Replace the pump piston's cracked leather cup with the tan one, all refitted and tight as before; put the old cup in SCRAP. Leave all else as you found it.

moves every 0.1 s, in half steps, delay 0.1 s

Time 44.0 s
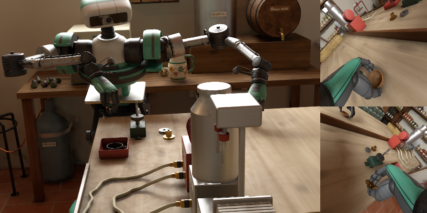C517 R443642715500600500570500428013t516529624i524558626m507556625r490543556l478542551e342598748 L584654711500600500541500591052t515488624i524420625m507421625r490460566l479461559e564587805

Lt501488499m499505499r500500497l501499497
L500494500t501488498i499508499m500507498r500500497
L500486500r500500497l501500498
L500476500r500500497l500500498
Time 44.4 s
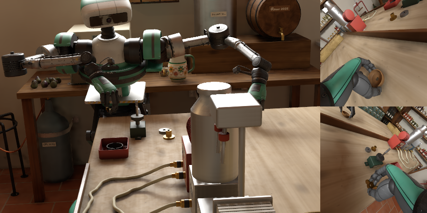C517 R443642715500600500570500428013t516529624i524558626m507556625r490543556l478542551e342598748 L584653711500600500541500591049t515485624i524421625m506422625r490460562l479460556e564587805

L496468501r500500497l500500498
L486452499
L471434493r500499497l500499498
L449422490
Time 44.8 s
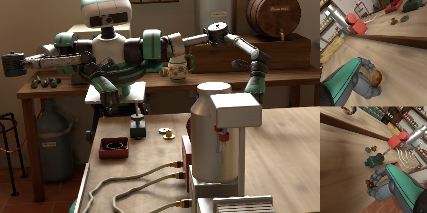C517 R443642714500600500570500428013t516529624i524558626m507556625r490543556l478542551e342598748 L582645711500600500541500591049t515485624i524421625m507422625r490460559l479460554e563585807

L431418486
L425416485m500505499r500499499l500499499
L425416485
L422420484
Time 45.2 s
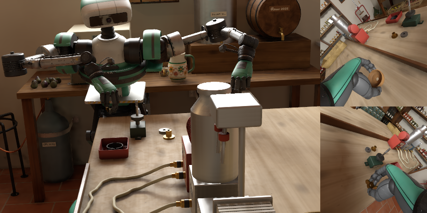C517 R443642715500600500570500428013t516529624i524558626m507556625r490543556l478542551e342598748 L568627708501600500541500591048t515485624i524421625m507422625r490459557l478459552e562580809

L416430483r499499499l500500499
L404454480500500502500
L394476478
L390490477
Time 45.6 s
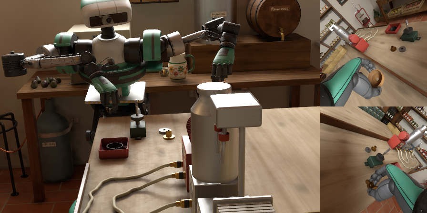C517 R443642715500600500570500428013t516529624i524558626m507556625r490543556l478542551e342598748 L548615704500600500540500591048t515485624i524421625m507422625r490458556l478458551e562578808

L390496477e502506464
L394500480e501508457
L400500481e500506455
L402496480e487468458
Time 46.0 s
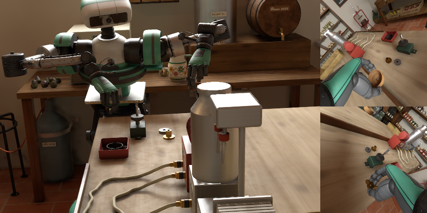C517 R443642714500600500570500428013t516529624i524558626m507556625r490543556l478542551e342598748 L525614699500600501541499591048t515485624i524421625m507422625r490458556l478458551e562579800

L399496477e472432459
L393498476
L388498477
L388498477
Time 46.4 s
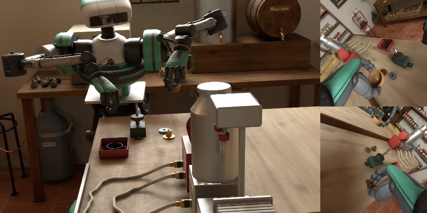C517 R443642715500600500570500428013t516529624i524558626m507556625r490543556l478542551e342598748 L503614694501600501541499591048t515485624i524421625m507422625r490458556l478458551e557568790

L390498477
L398500479
L410504480
L432510485e458480460
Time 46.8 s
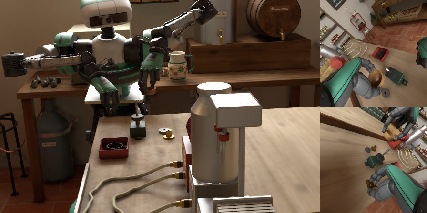C517 R443642714500600500570500428013t516529624i524558626m507556625r490543556l478542551e342598748 L480615690501600501541499591048t515485624i524421625m507422625r490458556l478458551e544553778

L453516489e481500467
L477512495e494508480
Le499504494
L500500500
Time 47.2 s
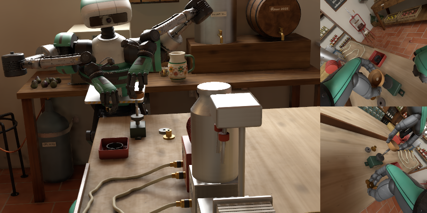C517 R443642714500600500570500428013t516529624i524558626m507556625r490543556l478542551e342598748 L471618688500600500541500591048t515485624i524421625m507422625r490458556l478458551e538551771

hold
hold
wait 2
L500502502
L497506503e505508495
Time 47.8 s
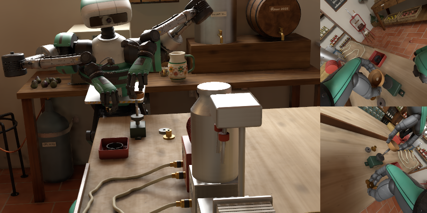C517 R443642714500600500570500428013t516529624i524558626m507556625r490543556l478542551e342598748 L471618687500600500541500591048t515485624i524421625m507422625r490458556l478458551e538552771

L498510502e508514492
L498510500e508514492
L500512500e505508495
L500512502e501504496
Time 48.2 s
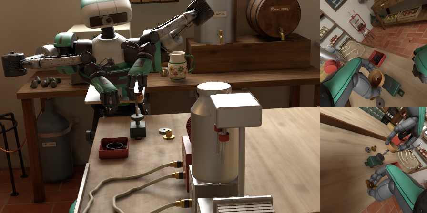C517 R443642715500600500570500428013t516529624i524558626m507556625r490543556l478542551e342598748 L471619688500600500541500591048t515485624i524421625m507422625r490458556l478458551e539554770

L500508502
hold
hold
hold
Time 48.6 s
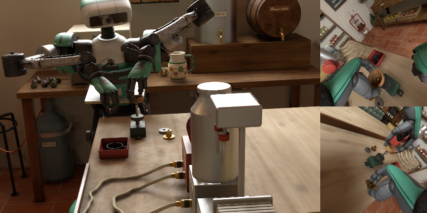C517 R443642714500600500570500428013t516529624i524558626m507556625r490543556l478542551e342598748 L471621688500600500541500591048t515485624i524421625m507422625r490458556l478458551e539554769

L500510500
L500524500
L500538500
L500544500e503514486
L500546502e508524483
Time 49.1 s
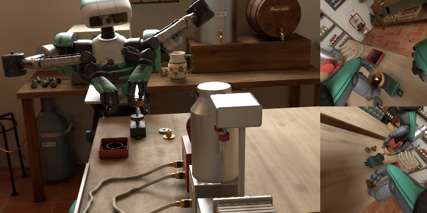C517 R443642715500600500570500428013t516529624i524558626m507556625r490543556l478542551e342598748 L471626688500600500541500591048t515485624i524421625m507422625r490458556l478458551e539555768

L500542502t500492500i500505500m500504500e505520485
L500528500t500497500i500502500m500501500e500510490
L500514500t500501500i500499500m500499500
L500506502i500498500
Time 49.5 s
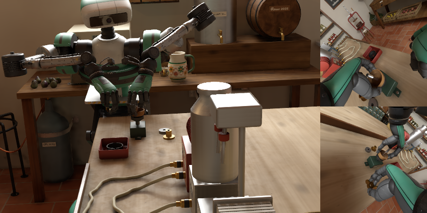C517 R443642714500600500570500428013t516529624i524558626m507556625r490543556l478542551e342598748 L471635688500600500541500591049t515486624i524421626m507422625r490458556l478458551e540558765

Lt500501500i500498500m500498500
Lt500502500i500498500m500498500
Lt500503500i500497500m500497500
Li500498500
Lt500501500m500498500r500500503l501501504
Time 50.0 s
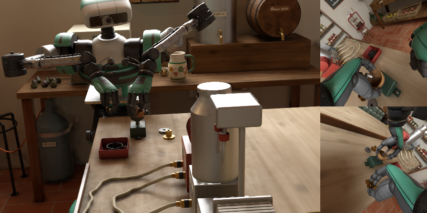C517 R443642714500600500570500428013t516529624i524558626m507556625r490543556l478542551e342598748 L471636688500600500541500591057t515490624i524417625m507418625r490458556l478458551e540559765

L500498500r500501504l500501503
L500488500r500502507l501502506
L500474500l500501503
L500454500r500499503l500500503
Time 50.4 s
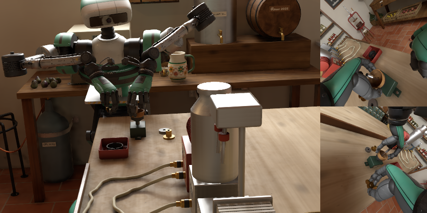C517 R443642714500600500570500428013t516529624i524558626m507556625r490543556l478542551e342598748 L471634688500600500541500591058t515490624i524417625m507417625r490460562l478461556e540558765

Rt502508498i499495499m499499499 L500440500r500500502l500500502
L500432500r500500502
L502436500l501500501
L513454497l501500501
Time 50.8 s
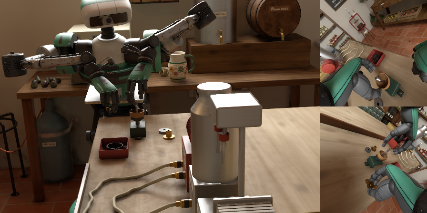C517 R443642715500600500570500428012t516530624i524559626m506556625r490543556l478542551e342598748 L471621688500600500541500591058t515490624i524417625m507417625r490459565l478461558e541557768

L527476488t500497500i500503500m499503500
L548506478t500491500i500508500m499508500
Rt500507498i499493497 L566530472t500488500i500512500m500512500
L573554467t500489500i500511500m500511500
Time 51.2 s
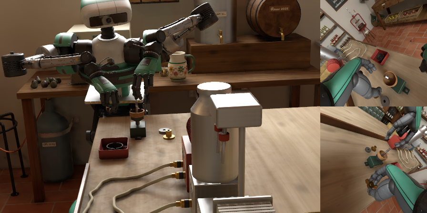C517 R443642715500600500570500428012t516530624i524559627m506556625r490543556l478542551e342598748 L478619684500600500541500591047t515485624i524422626m506423625r490459566l479461559e543559770

L573570467500498500500t500497500i500502500m500501500
L573578469t500501500i500502500m500501500
L570572471t500498500i500502500m500502500
L557558476i499504499
